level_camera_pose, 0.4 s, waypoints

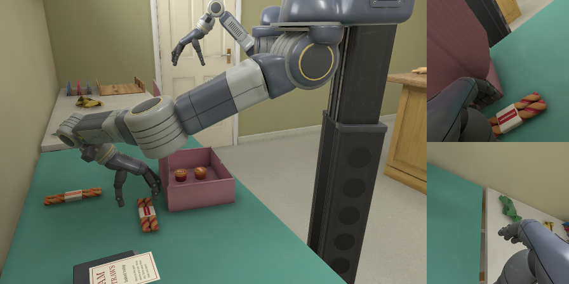R -102 129 1278, 0 100 0, -100 0 4, 96, tips 15 -12 123, 21 106 124, 4 106 125, -13 107 122, -28 104 102. L -203 425 702, 10 99 -7, -95 7 -32, 73, tips 15 -2 124, 21 -90 125, 4 -90 125, -13 -91 121, -27 -88 109. Base. Camera 485, 0 35 94, 100 0 0
R475532569500600500400500504096t500500500i500500500m500500500r500500500l500500500 L449606426510599493405507468073t500500500i500500500m500500500r500500500l500500500 B500500500

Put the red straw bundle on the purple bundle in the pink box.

L453615426510599493405507470058t500493500i500508500m500508500r500509500l500502500
